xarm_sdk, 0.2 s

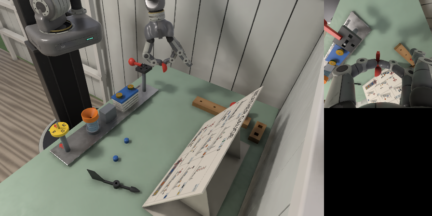R 511 231 180, 24 1 -97, 58 80 15, 3, tips 0 -15 158, 30 94 176, 0 11 160, -30 103 174. Base. Camera 1083 -320 665, -53 51 -68, 67 74 4
arm.set_servo_cartesian([510.6, 231.1, 180.0, 171.1, 10.4, 142.5])
arm.set_gripper_position(15)
arm.move_thumb(0.0, -14.6, 157.7)
arm.move_index(30.3, 94.5, 176.4)
arm.move_middle(0.0, 11.4, 159.5)
arm.move_ring(-30.3, 102.8, 173.5)
base.move(0.0, 0.0, 0.0)

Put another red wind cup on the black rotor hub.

arm.set_servo_cartesian([495.5, 220.1, 186.8, 170.7, 10.9, 159.1])
arm.set_gripper_position(0)
arm.move_thumb(0.0, -6.8, 153.3)
arm.move_index(30.3, 94.4, 176.5)
arm.move_middle(0.0, -0.7, 152.2)
arm.move_ring(-30.3, 107.8, 170.1)
